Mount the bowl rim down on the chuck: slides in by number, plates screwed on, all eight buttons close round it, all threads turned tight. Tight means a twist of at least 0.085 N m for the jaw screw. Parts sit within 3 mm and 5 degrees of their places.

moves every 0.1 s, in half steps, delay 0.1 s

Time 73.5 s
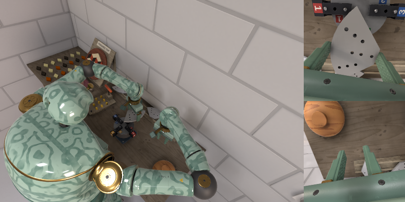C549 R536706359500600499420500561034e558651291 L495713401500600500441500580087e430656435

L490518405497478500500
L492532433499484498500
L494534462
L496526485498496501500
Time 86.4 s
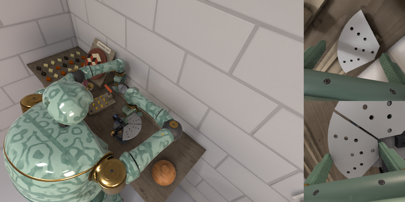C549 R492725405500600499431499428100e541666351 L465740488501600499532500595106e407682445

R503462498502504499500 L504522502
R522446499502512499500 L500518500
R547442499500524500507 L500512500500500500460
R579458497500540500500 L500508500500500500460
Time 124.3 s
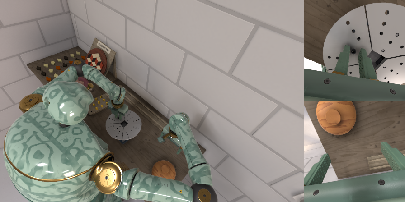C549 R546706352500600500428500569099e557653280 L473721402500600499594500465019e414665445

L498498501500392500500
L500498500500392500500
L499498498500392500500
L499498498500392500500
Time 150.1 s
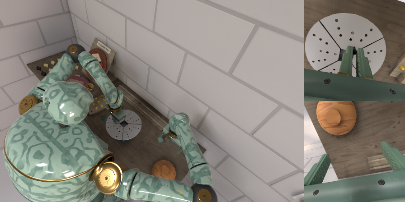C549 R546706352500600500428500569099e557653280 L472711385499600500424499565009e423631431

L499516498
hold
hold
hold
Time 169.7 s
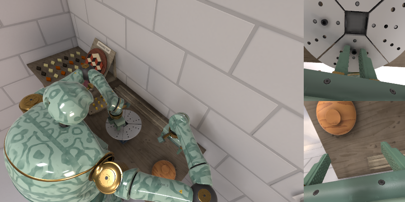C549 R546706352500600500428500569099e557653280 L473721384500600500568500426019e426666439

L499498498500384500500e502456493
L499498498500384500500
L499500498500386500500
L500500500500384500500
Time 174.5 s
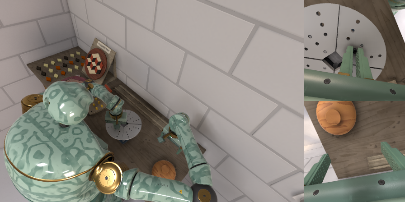C549 R546706352500600500428500569099e557653280 L473721385500600499400500508008e426691434

hold
hold
L500500500500500500500
hold
hold
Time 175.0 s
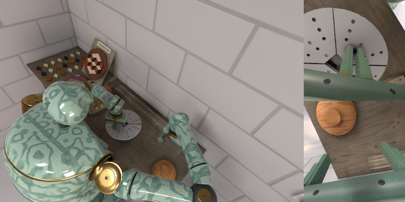C549 R546706352500600500428500569099e557653280 L473721385500600499402500517008e426693434

hold
L502498499502484499511
L502498499502464499500
L500498497502440499500
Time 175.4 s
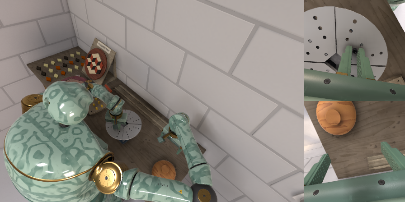C549 R546706352500600500428500569099e557653280 L473721385500600499400500510019e426692434

L499498498500420500500
L499498498500402500500e497466512
L499500498500390500500
L499500498499384498500
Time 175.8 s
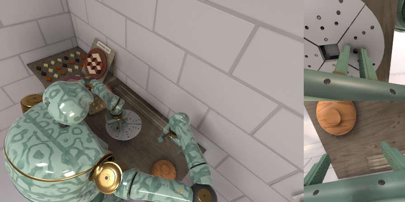C549 R546706352500600500428500569099e557653280 L473721385500600500414500448019e426686436

L499498498499384498500
L499498498500384500500e500456510
L500498500500384500500
L500498500500384500500
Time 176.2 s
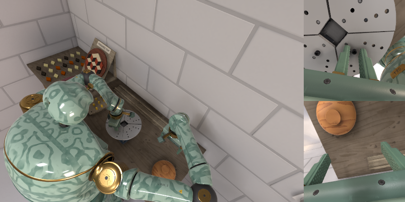C549 R546706352500600500428500569099e557653280 L473721384500600500485500401019e426676438

L497498500500384500500
L497500500500384500500e500456500
L500498500500386500500
L500498500500384500500
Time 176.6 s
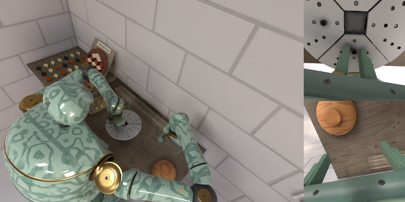C549 R546706352500600500428500569099e557653280 L473721384500600500566500425019e426665439

L499498498500384500500
L499500498500386500500e501460494
L499500498500384500500
L500498500500384500500
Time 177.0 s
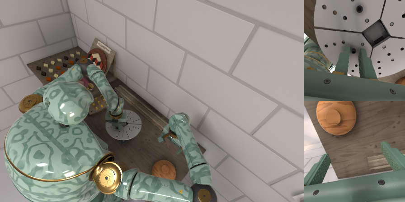C549 R546706352500600500428500569099e557653280 L473722384500600499600500501019e426655438

L500498500500384500500
L497498500500384500500
L497498500500384500500
L499500498500384500500
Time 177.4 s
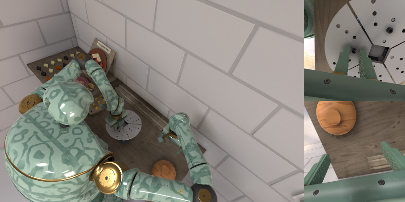C549 R546706352500600500428500569099e557653280 L473721384500600500563500578019e426644435

L500500500500388500500
L498498501500410500500
L498498501500436500500
L499500498500466500500
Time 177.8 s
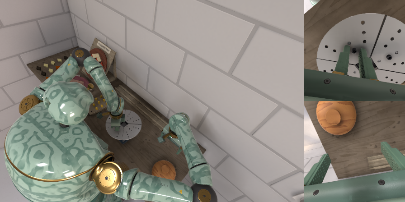C549 R546706352500600500428500569099e557653280 L473721384500600500494500600019e427635430

L499500498500488500500
hold
L500498500
L500498500500502500490
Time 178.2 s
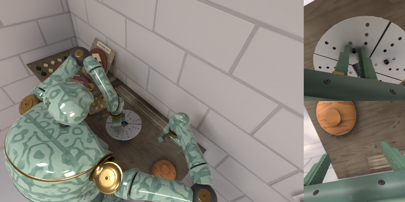C549 R546706352500600500428500569099e557653280 L473722384500600500484500599019e427633429

hold
hold
hold
L500500500500502500500
L500500500500514500495
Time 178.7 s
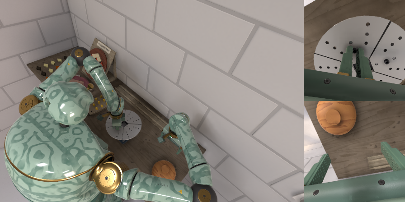C549 R546706352500600500428500569099e557653280 L473721384500600499484501599009e427633429

L500500500500532500495
L500500500500556500500
L500500500500576500500
L500500500500594500500
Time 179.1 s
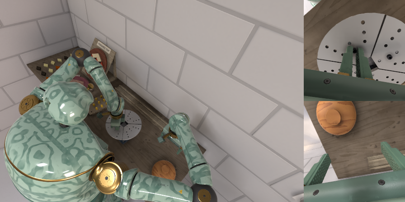C549 R546706352500600500428500569099e557653280 L473721384500600499508501600008e427636431

L500500500500606500500
L500500500500612500500
L500500500500612500500
L501500502500612500500
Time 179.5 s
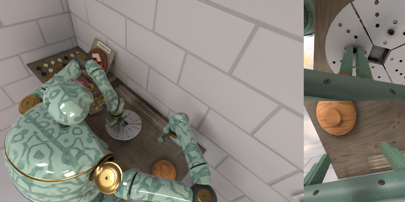C549 R546706352500600500428500569099e557653280 L473721384499600500575501566008e427645435

L501500502499612498500e495556516
L501500502499612498500
L501500502500612500500
L503498500502612499500
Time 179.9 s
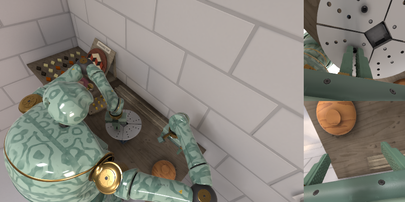C549 R546706352500600500428500569099e557653280 L472721384500600499599500488008e426656438

L504498502500608497500
L504500502499588498500
L500500500500486500500
hold
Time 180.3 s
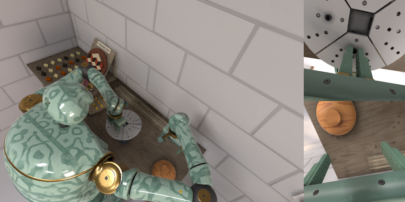C549 R546706352500600500428500569099e557653280 L472721384500600499564500423009e426664439

hold
hold
hold
L499498498500508500500
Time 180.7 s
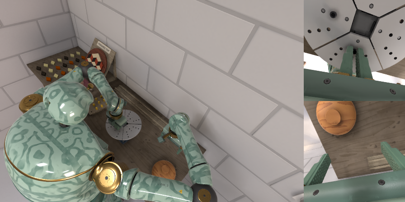C549 R546706352500600500428500569099e557653280 L473721384500600500578500437008e426661439

L499498498500516500500
L500498497500520500500
L499500498500498500500
hold
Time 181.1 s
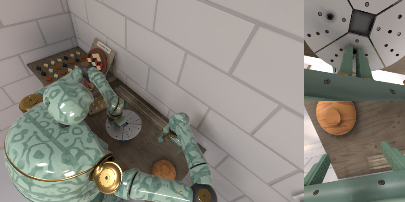C549 R546706352500600500428500569099e557653280 L473721384500600500572500431008e426662439

hold
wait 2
L500500500500500500516
hold
hold
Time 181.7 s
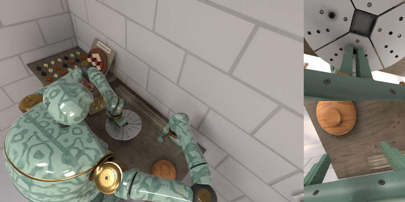C549 R546706352500600500428500569099e557653280 L473721384500600500575500434018e426661439

hold
L499496498
L499482498
L497466502500498500500
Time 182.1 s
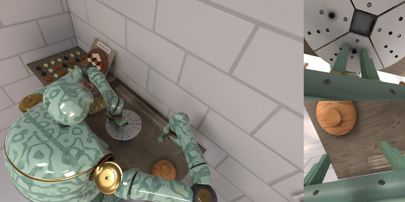C549 R546706352500600500428500569099e557653280 L472721384500600500575500434024e426661439

L485452514500484500500
L469444529500468500500
L449460549500450500500
L433486564500436500500
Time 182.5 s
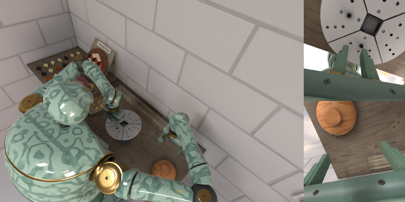C549 R546706352500600500428500569099e557653280 L468711389500600500585500447024e421653441

L427508569500430500500
L425520570500428500500
L425526570501426502500
L425530573501426502500
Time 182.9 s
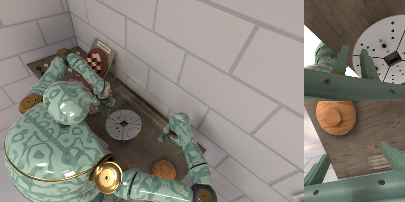C549 R546706352500600500428500569099e557653280 L452713404501600499600499497024e399649447

L427534572501428502500
L425536570501428502500
L425536570500428500500
L425534570500428500500
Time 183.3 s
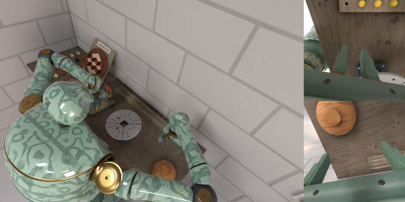C549 R546706352500600500428500569099e557653280 L437720419501600500587500550024e374653448

L424536571501426502500
L425538570501426502500
L427542569501430502500
L430544567501434502500
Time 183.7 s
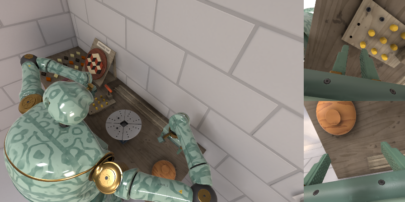C549 R546706352500600500428500569099e557653280 L421728434501600499548500588024e352660442

L442542555501444502500
L456538541501458502500
L474532525501474502500
L489526511
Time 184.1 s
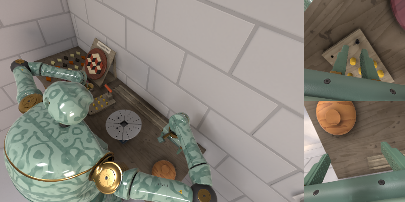C549 R546706352500600500428500569099e557653280 L410737445501600500512500599024e340665436

L497514502500498500500
hold
L499500498
hold
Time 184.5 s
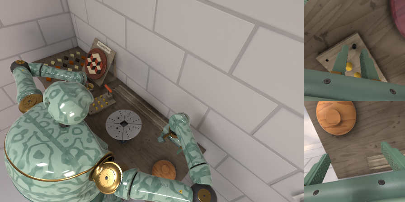C549 R546706352500600500428500569099e557653280 L409739446501600500510500599024e340666435

hold
L500510500
L500522500
L500526500
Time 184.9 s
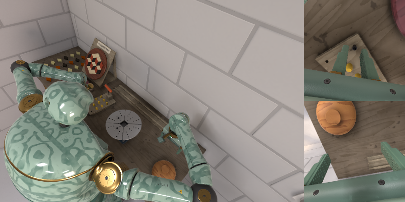C549 R546706352500600500428500569099e557653280 L409741446501600499510500599024e340666436

L500520500
L499510498
hold
hold
